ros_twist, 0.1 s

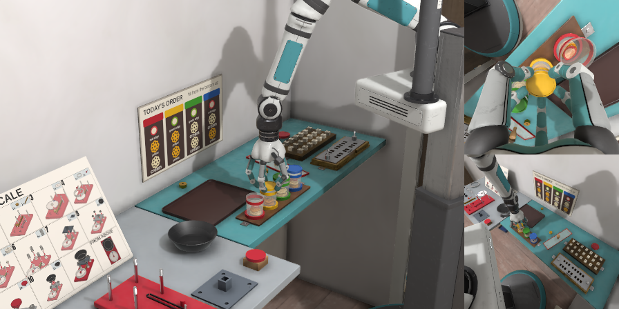R 303 413 82, 0 0 -100, 95 31 0, 48, tips 0 -34 146, 31 -10 146, 18 25 146, -18 25 146, -32 -11 146. Base. Camera -1205 1468 971, 78 -48 -40, -53 -85 -1

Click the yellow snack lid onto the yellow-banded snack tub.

twist: {linear: {x: -0.003, y: -0.001, z: -0.031}, angular: {x: 0.00, y: 0.00, z: 0.00}}
gripper: {position: 0.033}
thumb: {thumb_x: 0.000, thumb_y: 0.000, thumb_z: 0.000}
index: {index_x: 0.000, index_y: 0.000, index_z: 0.000}
middle: {middle_x: 0.000, middle_y: 0.000, middle_z: 0.000}
ring: {ring_x: 0.000, ring_y: 0.000, ring_z: 0.000}
little: {little_x: 0.000, little_y: 0.000, little_z: 0.000}
cmd_vel: {linear: {x: 0.000, y: 0.000}, angular: {z: 0.00}}
